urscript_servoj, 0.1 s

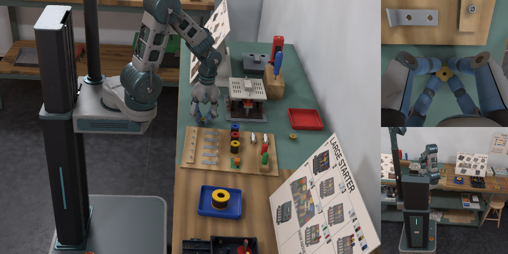R joints 60 -89 8 137 0 36 -101, 374 -18 21, -1 0 -100, -64 77 0, 21, tips 0 -20 156, 20 0 157, 0 20 157, -20 0 157. Torso joints 579. Base. Camera 216 -1570 1017, 6 83 -55, 100 -3 6
servoj([1.0551, -1.5519, 0.1417, 2.3831, -0.0024, 0.6282, -1.7623])
rq_move(221)
set_thumb([0.000, -0.020, 0.156])
set_index([0.020, 0.000, 0.157])
set_middle([0.000, 0.020, 0.157])
set_ring([-0.020, 0.000, 0.157])
set_torso([0.579])
set_base([0.000, 0.000, 0.0000])

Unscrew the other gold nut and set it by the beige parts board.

rq_move(243)
set_thumb([0.000, -0.019, 0.156])
set_index([0.019, 0.000, 0.157])
set_middle([0.000, 0.021, 0.157])
set_ring([-0.019, 0.000, 0.157])
